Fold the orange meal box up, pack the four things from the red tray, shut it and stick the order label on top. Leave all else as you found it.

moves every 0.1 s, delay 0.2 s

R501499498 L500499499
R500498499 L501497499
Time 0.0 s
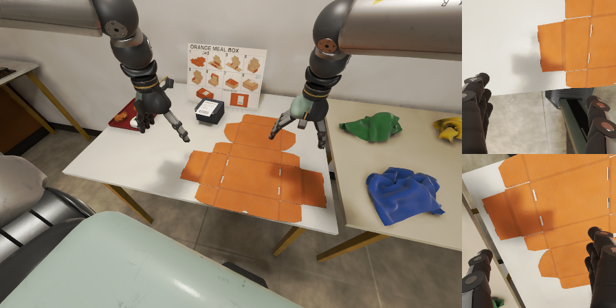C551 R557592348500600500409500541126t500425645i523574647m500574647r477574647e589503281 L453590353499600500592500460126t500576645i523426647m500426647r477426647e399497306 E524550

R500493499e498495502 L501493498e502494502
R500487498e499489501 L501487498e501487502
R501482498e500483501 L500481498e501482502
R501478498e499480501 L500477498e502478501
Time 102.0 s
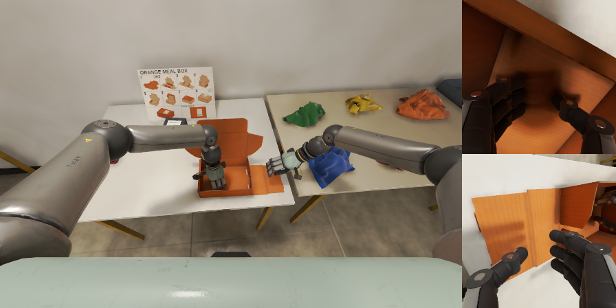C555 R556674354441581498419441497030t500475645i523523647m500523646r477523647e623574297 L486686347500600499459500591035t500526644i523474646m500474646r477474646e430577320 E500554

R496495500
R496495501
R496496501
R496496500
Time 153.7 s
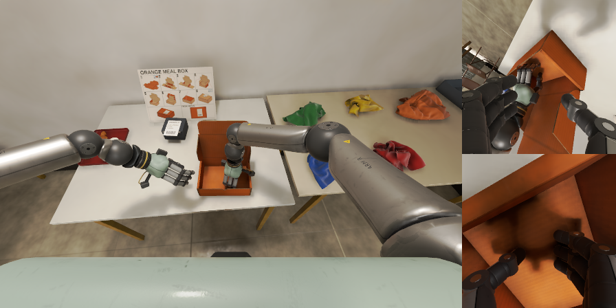C555 R510686351500600500463499407037t500473644i523528646m500528646r477528646e565579319 L460644335565575513446533578060t500540645i523462646m500462647r477462647e367562273 E500554

R503488497502500500500 L481497488498496503500t500508500i500491500m500491500r500491500
R504468496i500498500m500499500r500499500 L468496480497494505500t500511500i500489500m500489500r500489500
R505451494503501500500t500495502i500501501m500501501r500501501 L458494472496493507500
R507448489503502502500 L454494469495493508500
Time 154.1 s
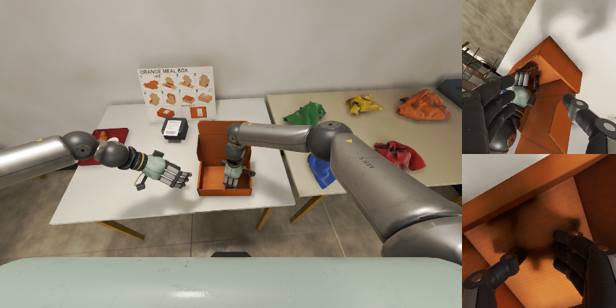C555 R510685350500600500463500407034t500475643i523527646m500527646r477527646e567578319 L455644332562577514443532575068t500543645i523458646m500458647r477458647e365560268 E500554

R506467490502502502500 L470496479496495506500
L491499493
Rt500499500
hold
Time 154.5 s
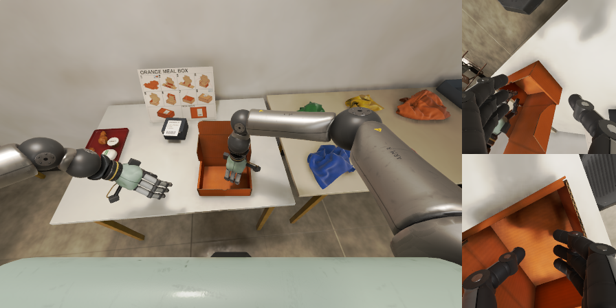C555 R512666347498600505461504408039t500471645i523528647m500528647r477528647e578570321 L438642323553583515433530568083t500551645i523450646m500450647r477450647e361553255 E500554

hold
hold
R508478483502504506500 L476496482498496504500
R514457469504508513500 L451494468496491508500
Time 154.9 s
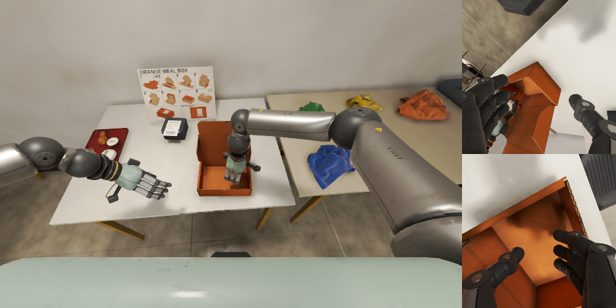C555 R512667347498600504461503408040t500470645i523528647m500528647r477528647e577570320 L438643322553584514433531567084t500552645i523450646m500450647r477450647e361553254 E500554

R519457469505508513500e559487485 L444492462495490510500
R521475479502505508500e538483489 L449493465495491509500
R523489491500503504500e528484491 L448495470494491509500
R524497499 L450497473494491509500
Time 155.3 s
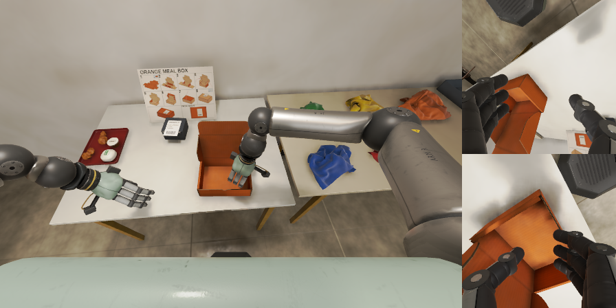C555 R516654338486598510453502412040t500470645i523528647m500528647r477528647e596567317 L421641312543589515424527559084t500552645i523450646m500450647r477450647e359547240 E500554

R533499501 L449496472494491509500
R544498500 L450495469495492509500
R546497498 L451493467495492509500e507489473
R536497498 L452493467495491509500e507490476
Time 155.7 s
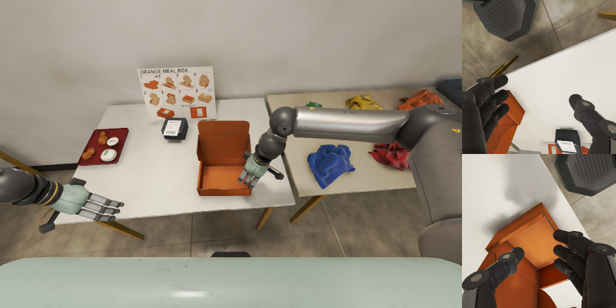C555 R530650336483598510450500413040t500470645i523528647m500528647r477528647e613561308 L396639298528595512412520544084t500552645i523450646m500450647r477450647e362538221 E500554

R521499499 L450495469495491509500e507490481
R507500500 L449497471494491508500e506489487
L449496472494491508500e505492488
L451495471494492509500
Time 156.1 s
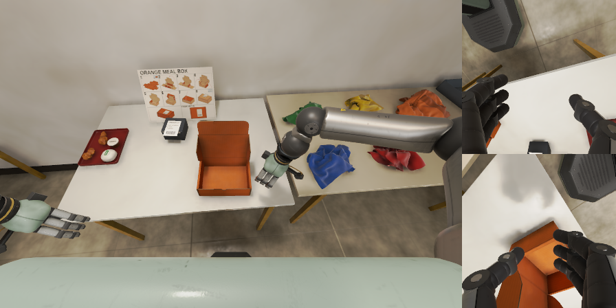C555 R542650336482598510450500413040t500470645i523528647m500528647r477528647e620560304 L373636285514599508406511531084t500552645i523450646m500450647r477450647e364534212 E500554

L458495473496493508500
R502500498 L470496479497495506500
L482497488498497504500
L494498495
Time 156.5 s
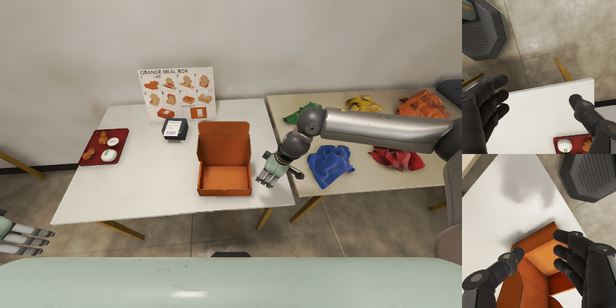C555 R542651336483598510451500413040t500470645i523528647m500528647r477528647e620560303 L355636275504600502402503521084t500552645i523450646m500450647r477450647e366531208 E500554

L500499499
hold
hold
L501499499 B500502497
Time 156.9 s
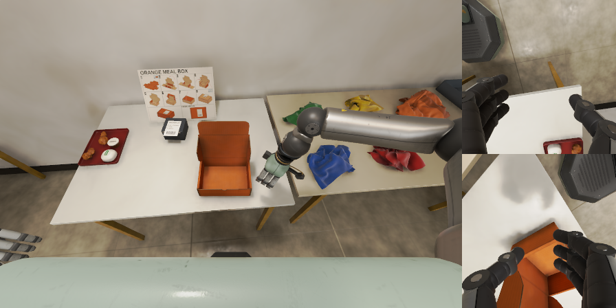C555 R542651336483598510450500413040t500470645i523528647m500528647r477528647e620560303 L350635272500600500402500518084t500552645i523450646m500450647r477450647e366530208 E500554

B500509489
B500519477
B500529465
B500539453
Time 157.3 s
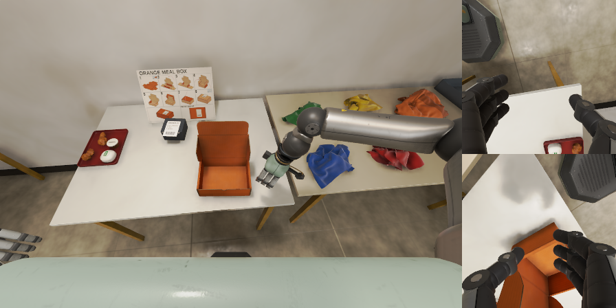C555 R542651336482598510451500413040t500470645i523528647m500528647r477528647e618560302 L349635272500600500402500518084t500552645i523450646m500450647r477450647e364530209 E500554

B501547444
B502552437
B502557430
B502560426
